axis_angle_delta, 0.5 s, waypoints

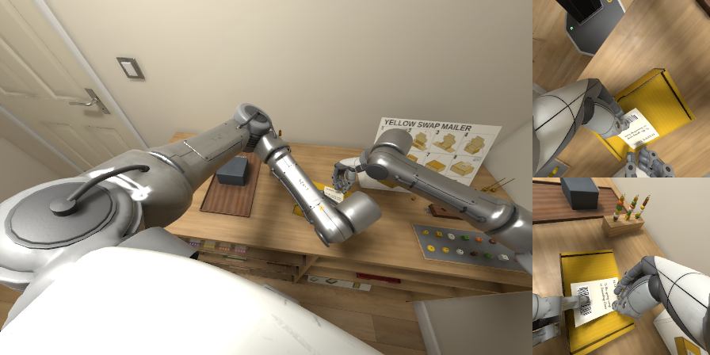R 580 -51 122, -26 -17 -95, 60 74 -30, 11, tips 16 37 134, 25 64 135, 6 64 136, -11 65 131. L 505 -43 99, 86 8 -50, 50 4 87, 0, tips 17 -44 134, 18 -55 135, 7 -49 68, -11 -46 60. Base. Head 26 52. Camera 124 33 666, 55 27 -79, 44 -90 0

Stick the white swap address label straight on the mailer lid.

right position: -0.8 1.3 -3.8; rotation: 0.71 -0.51 -0.49 0.3; gripper: 1.1; thumb: 0.0 0.0 0.0; index: 0.0 0.0 0.0; ring: 0.0 0.0 0.0
left position: 0.3 -0.1 -0.1; thumb: 0.0 -1.4 -0.5; index: 0.2 0.9 -0.3; middle: 0.0 0.0 0.0; ring: 0.0 0.0 0.0
base: 0.0 0.0 0.0
